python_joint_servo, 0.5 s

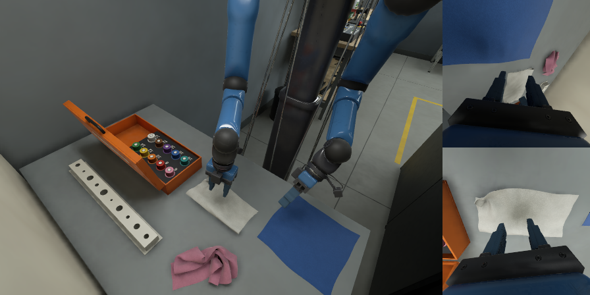R joints -32 3 93 -3 -92 19, 412 -22 68, 7 -2 -100, -21 98 -3, 45. L joints 13 -38 120 27 -54 -119, 317 186 95, 56 -25 -79, 82 0 58, 44. Torso joints 845. Base. Camera 772 252 701, -58 -44 -69, -63 77 4
right.servo_j([-0.557, 0.044, 1.620, -0.053, -1.613, 0.337])
right.gripper.move(0.045)
left.servo_j([0.232, -0.662, 2.101, 0.476, -0.948, -2.071])
left.gripper.move(0.044)
torso.move(0.845)
base.move(0.000, 0.000, 0.000)

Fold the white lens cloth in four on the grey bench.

right.servo_j([-0.553, 0.128, 1.425, -0.005, -1.553, 0.551])
